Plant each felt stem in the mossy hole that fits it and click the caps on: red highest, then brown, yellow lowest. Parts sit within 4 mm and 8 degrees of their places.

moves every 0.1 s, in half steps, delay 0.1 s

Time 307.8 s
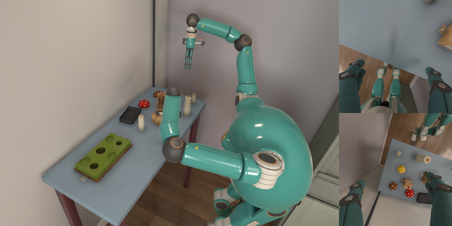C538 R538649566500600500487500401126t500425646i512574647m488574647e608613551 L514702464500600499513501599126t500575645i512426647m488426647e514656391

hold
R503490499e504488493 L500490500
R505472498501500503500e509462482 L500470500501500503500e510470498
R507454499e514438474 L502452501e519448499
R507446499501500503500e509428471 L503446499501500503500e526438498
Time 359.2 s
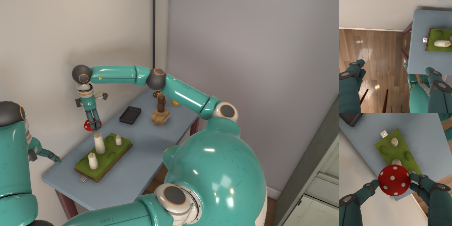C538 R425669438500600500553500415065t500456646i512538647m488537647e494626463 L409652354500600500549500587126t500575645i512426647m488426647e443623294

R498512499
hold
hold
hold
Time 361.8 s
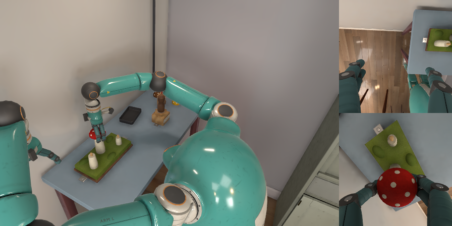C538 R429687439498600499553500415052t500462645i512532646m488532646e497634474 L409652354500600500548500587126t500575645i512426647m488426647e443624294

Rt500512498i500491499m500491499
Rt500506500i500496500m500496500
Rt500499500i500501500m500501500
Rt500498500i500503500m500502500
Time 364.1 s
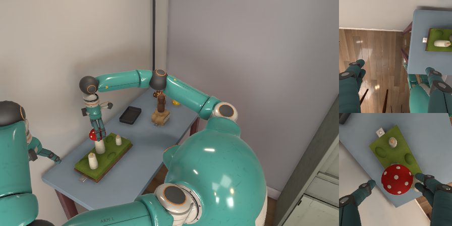C538 R429678440499600499552500415086t500448645i512550647m488550647e496630471 L409652354500600500548500587126t500575645i512426647m488426647e443623294

R499484502
hold
hold
R500500500
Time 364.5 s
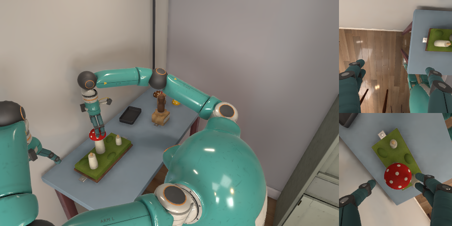C538 R428675440500600500552500414086t500448645i512550647m488550647e496628470 L409652354500600500548500587126t500575645i512426647m488426647e443624294

hold
Rt500509500i500492500m500492500
R501500498t500513500i500489500m500489500
R501502498501498498500i500489500m500489500
R500502496t500507500i500488500m500488500
Rt500504500i500488500m500488500
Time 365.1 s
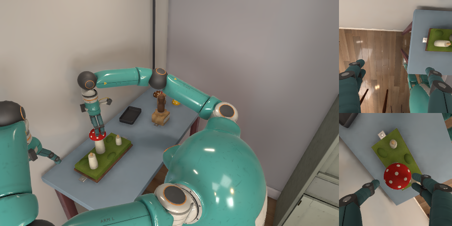C538 R429675440500600500552500415066t500458645i512542647m488542647e496628470 L409652354500600500548500587126t500575645i512426647m488426647e443623294

R502500496t500509500i500488500m500488500
R503502499t500511500i500488500m500488500
R500506500t500512500i500487500m500487500
R499510502t500512500i500494500m500494500
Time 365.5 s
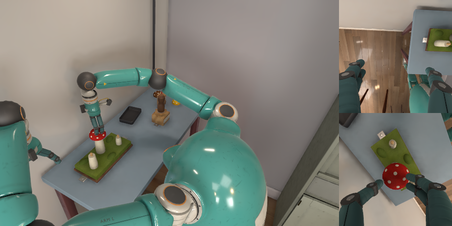C538 R429676439500600500552500415042t500468645i512527647m488527647e496629470 L409652354500600500548500587126t500575645i512426647m488426647e443623294

R499514502t500507500i500494500m500494500
R498516504t500505500m500501500
R497522505t500504499i500496499m500496499
R497530505t500506498i500495498m500495498
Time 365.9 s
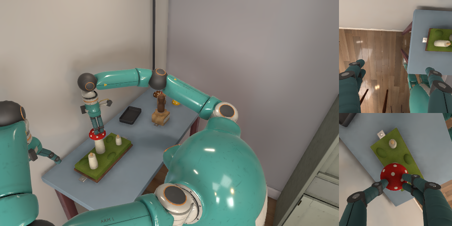C538 R429677439500600500553500415030t500475646i512522647m488522647e496629470 L410652354500600500548500587126t500575645i512426647m488426647e443623294

R497534505
R497536505i500494499
hold
R497534505
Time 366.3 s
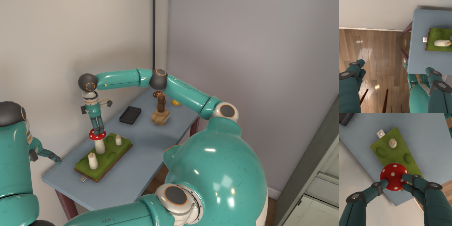C538 R429677439499600499553500415031t500475645i512522646m488523646e496630470 L410652354500600500548500587126t500575645i512426647m488426647e443623294

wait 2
R497520505t500503500i500498501m500498501
R497508505t500490501i500511502m500511502
R497502505t500476501i500524502m500524502
R498500504t500471501i500528501m500525502
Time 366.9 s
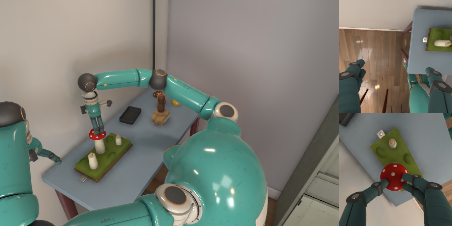C538 R429677440500600499553499415032t500475645i512524646m488524646e496630470 L409652354500600500548500587126t500575645i512426647m488426647e442624294

R500496500t500472499i500523499m500523499
R501492498t500480498
R500474500t500493499
R502460505t500501500
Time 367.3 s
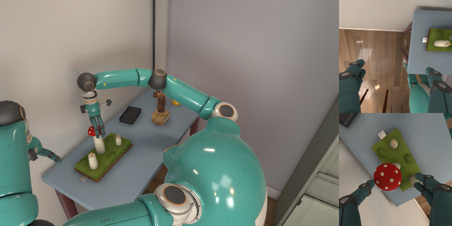C538 R429675440500600500552500415094t500441645i512552647m488552647e496628469 L409652354500600500548500587126t500575645i512426647m488426647e443623294

R514460525500506500500t500505501
R525466550502512501500
R535478575502516501500
R542488591501518503500t500501500
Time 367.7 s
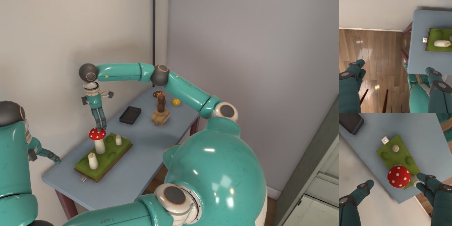C538 R432667448500600501547501412092t500445646i512553647m488554647e502624476 L409652354500600500548500587126t500575645i512426647m488426647e443623294

R546498597499522502500e560492571
R547500598500524500500e559494563
R547504598502526501500
R546512597502526501500
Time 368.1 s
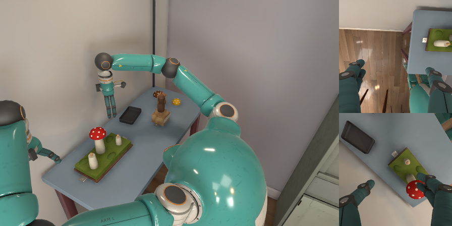C538 R441665466498600501534502406091t500446646i512553647m488554647e512623488 L409651354500600500549500587126t500575645i512426647m488426647e443623294

R546506597501528503500
R546510597502528501500
R547514595502528501500
R545516594501530503500
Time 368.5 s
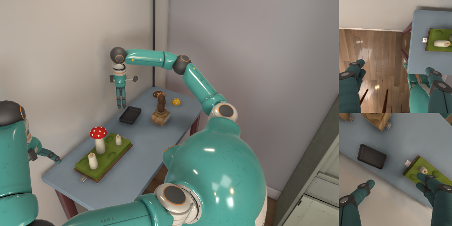C538 R452668491497600503511504401091t500446646i512553647m488554647e528625501 L409652354500600500548500587126t500575645i512426647m488426647e443624294

R546516597501532503500
R544516596501530503500
R546520597503530504500
R545520594503530504500
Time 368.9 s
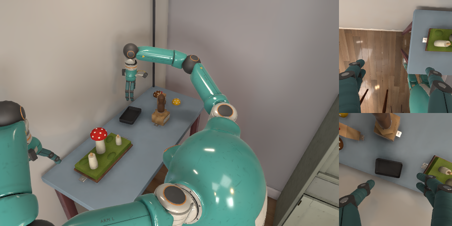C538 R462671512495600505487504401091t500446646i512553647m488554647e540628508 L409652354500600500548500587126t500575645i512426647m488426647e443624294

R545520594501530503500
R544524596500532504500
R544526596500530504500
R545528594501530503500e526508507
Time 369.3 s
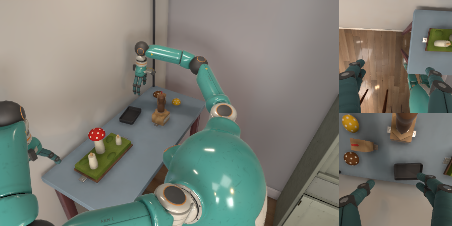C538 R471675530494600506467504406091t500446646i512553647m488554647e547630510 L409652354500600500548500587126t500575645i512426647m488426647e443624294

R544530592503528504500
R544530592502528505500
R544538592500526504500
R540540590500524504500
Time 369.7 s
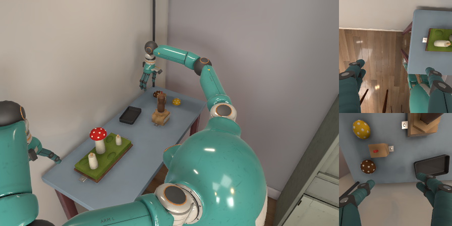C538 R482683554492599508445502417091t500446646i512553647m488554647e552634512 L409652354500600500549500587126t500575645i512426647m488426647e443623294

R540546587501524503500
R537552583501522503500
R532560572501520503500
R527564560501516503500
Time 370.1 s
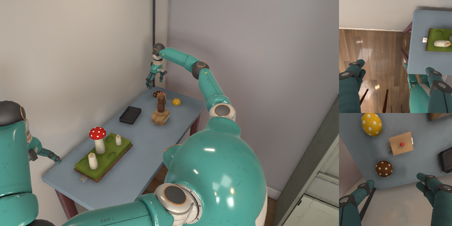C538 R490692571491599509433500426091t500446646i512553647m488554647e548639513 L409652354500600500548500587126t500575645i512426647m488426647e443623294

R517552536503512504500
R506538514502508501500
R503520504
R500510500
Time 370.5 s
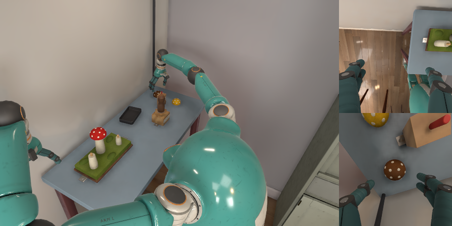C538 R494704579491599510426500433091t500446646i512553647m488554647e544647513 L409652354500600500548500587126t500575645i512426647m488426647e443623294

hold
hold
hold
hold
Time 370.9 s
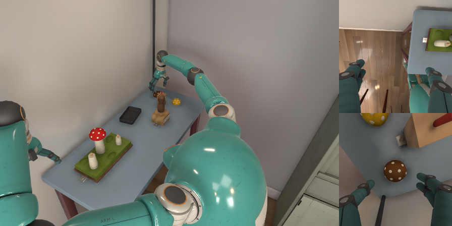C538 R494705579491599510426500433091t500446646i512553647m488554647e544647513 L409652354500600500548500587126t500575645i512426647m488426647e443623294

hold
hold
hold
hold
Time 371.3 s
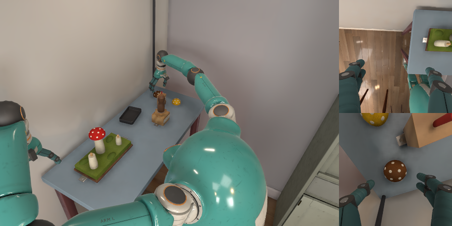C538 R494705579491599510426500433091t500446646i512553647m488554647e544647513 L409652354500600500548500587126t500575645i512426647m488426647e443623294

hold
hold
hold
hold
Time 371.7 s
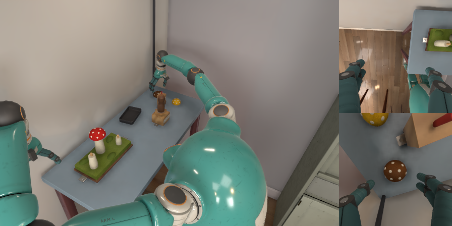C538 R494705579491599510426500433091t500446646i512553647m488554647e544647513 L409652354500600500548500587126t500575645i512426647m488426647e443623294

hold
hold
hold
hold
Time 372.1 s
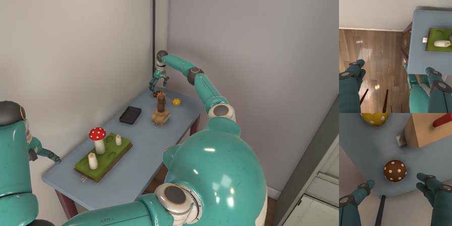C538 R494705579491599510426500433091t500446646i512553647m488554647e544647513 L409652354500600500548500587126t500575645i512426647m488426647e443623294

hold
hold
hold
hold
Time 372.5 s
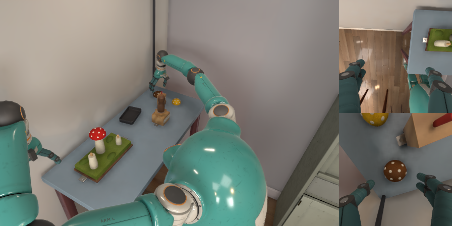C538 R494705579491599510426500433091t500446646i512553647m488554647e544647513 L409652354500600500548500587126t500575645i512426647m488426647e443623294

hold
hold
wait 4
R500514500t500504500i500495500m500495500
R502526501
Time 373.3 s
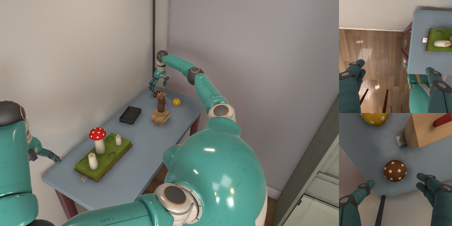C538 R494705579491599510426500433091t500446646i512553647m488554647e544647513 L409652354500600500548500587126t500575645i512426647m488426647e443623294

R502530501t500504500i500495500m500495500
R499528502t500503500i500495500m500495500
R500528500i500495500m500495500
R500528500t500502500i500495500m500495500
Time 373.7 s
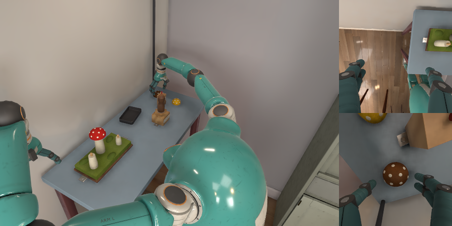C538 R495710579491599510426500433082t500450646i512548647m488548647e544650513 L409652354500600500548500587126t500575645i512426647m488426647e443623294

R502524501t500503500i500495500m500495500
R500518500t500504500i500495500m500495500
R500514500i500495500m500495500
R498510499t500504500i500495500m500495500
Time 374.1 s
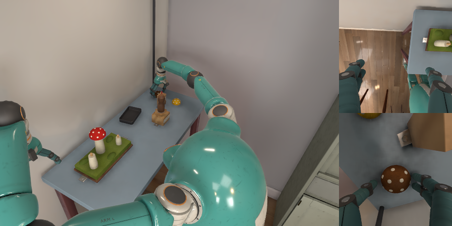C538 R495716579491599510426500433073t500453646i512542647m488543647e544652513 L409652354500600500548500587126t500575645i512426647m488426647e443623294

Rt500503500i500495500m500495500
Rt500505500i500495500m500495500
Rt500505500i500495500m500495500
Rt500500499i500495500m500495500
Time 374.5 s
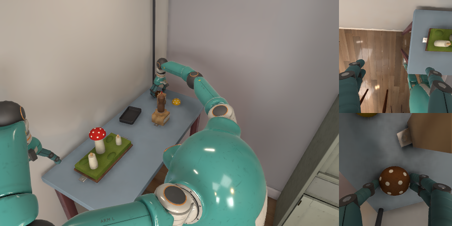C538 R494717579491599510426500433064t500457646i512538647m488537647e544653513 L409652354500600500548500587126t500575645i512426647m488426647e443623294

Rt500505500i500496500m500496500
Rt500516498i500489498m500489498
R502498501t500527495i500483496m500483496
R500480500500498500500t500527494i500481496m500481496
R497456496500494500500t500528494i500479496m500479496
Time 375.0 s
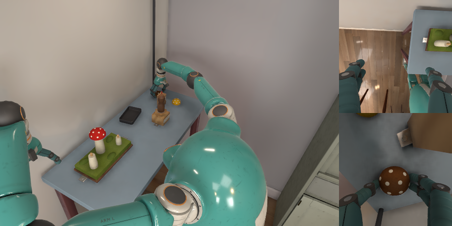C538 R495716579491599510426500433060t500459645i512536646m488535646e544652513 L409652354500600500548500587126t500575645i512426647m488426647e443623294

R491432479500488500500
R483418459501484498500
R478418440499480497500
R471426428499478497500
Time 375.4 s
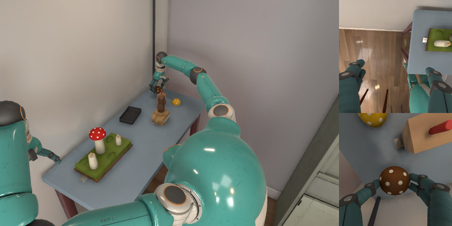C538 R492701573490599510433501426059t500459645i512536646m488535647e550642514 L409652354500600500548500587126t500575645i512426647m488426647e443623294

R466436419499476497500
R464446415498474499500
R463454412496474498500e506470494
R461458407497472496500
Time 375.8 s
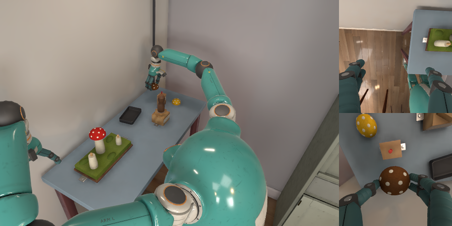C538 R485689558490599508446501416059t500459645i512536646m488535647e554637513 L409652354500600500548500587126t500575645i512426647m488426647e443623294

R460462406499470497500
R461466404498470499500
R461468404496470498500
R458470405496470498500
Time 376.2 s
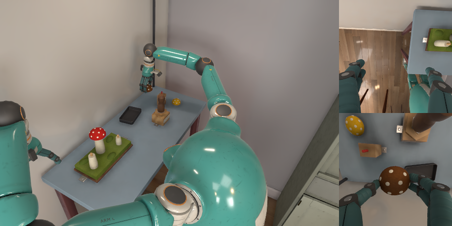C538 R476679534490599505468501405059t500459645i512536646m488535647e552631512 L409652354500600500548500587126t500575645i512426647m488426647e443623294

R457474402498468499500
R457476402498466499500
R460480401498466499500
R459480403498468499500e459484483
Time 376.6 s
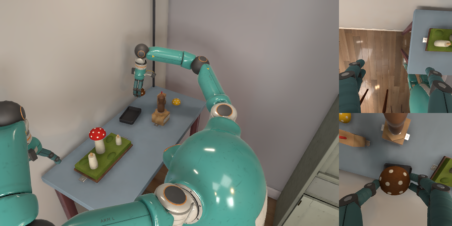C538 R466673512491600501493500400059t500459645i512536646m488535647e544629509 L409652354500600500548500587126t500575645i512426647m488426647e443623294

R459482403498468499500
R457484402497466501500
R456486399497466501500
R458490400499468502500
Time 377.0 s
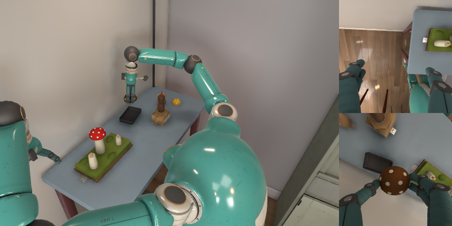C538 R457670490491600498518499402059t500459645i512536646m488535647e533626504 L409652354500600500548500587126t500575645i512426647m488426647e443623294

R460490401499470502500
R458490400497468501500
R457494402497468501500
R456496399499470502500
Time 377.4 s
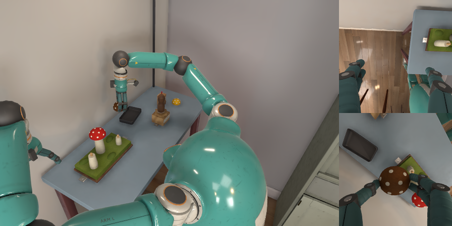C538 R448668468491599494541499409059t500459645i512536646m488535647e519625496 L409652354500600500548500587126t500575645i512426647m488426647e443623294

R458498400499472502500
R458502400499472502500
R457504402498474504500
R456508399498474504500
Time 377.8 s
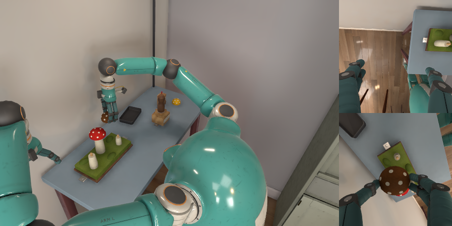C538 R438668446492599492560499420059t500459645i512536646m488535647e506625483 L409652354500600500548500587126t500575645i512426647m488426647e443623294

R457514402498476504500
R459520403498478504500
R461528411501480503500
R468538424501482503500
